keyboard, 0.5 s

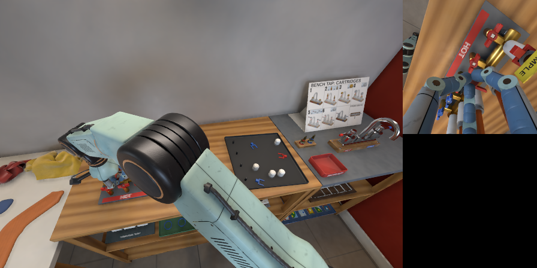R -334 570 307, 0 100 5, -19 -5 98, 4, tips 0 -5 145, 11 5 146, -12 6 146. Base. Head -11 45. Camera 1561, 0 71 71, 100 0 0

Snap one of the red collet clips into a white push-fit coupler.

> a1 f1 w2 x4 middle 1 0 -1
